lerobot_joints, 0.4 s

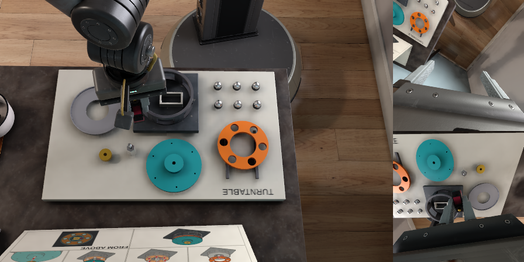R joints 108 52 -126 116 -66 1 -30, 451 -376 875, 0 0 -100, 1 -100 0, 19. L joints 138 -4 -146 86 -32 52 -167, 566 79 1103, 0 0 -100, -17 98 0, 110. Torso joints 707. Camera 782 -359 1564, -35 11 -93, 21 98 3
{"right_j1.pos": 108.4, "right_j2.pos": 51.9, "right_j3.pos": -126.4, "right_j4.pos": 115.7, "right_j5.pos": -65.8, "right_j6.pos": 0.8, "right_j7.pos": -30.2, "right_grip.pos": 18, "left_j1.pos": 138.4, "left_j2.pos": -4.0, "left_j3.pos": -145.6, "left_j4.pos": 86.1, "left_j5.pos": -32.1, "left_j6.pos": 51.7, "left_j7.pos": -166.9, "left_grip.pos": 100, "t1.pos": 707.5}

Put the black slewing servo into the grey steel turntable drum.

{"right_j1.pos": 107.7, "right_j2.pos": 49.8, "right_j3.pos": -123.7, "right_j4.pos": 121.9, "right_j5.pos": -66.9, "right_j6.pos": -0.4, "right_j7.pos": -56.9, "right_grip.pos": 0, "left_j1.pos": 138.5, "left_j2.pos": -4.0, "left_j3.pos": -145.6, "left_j4.pos": 86.0, "left_j5.pos": -32.1, "left_j6.pos": 51.8, "left_j7.pos": -167.0, "left_grip.pos": 100, "t1.pos": 706.1}
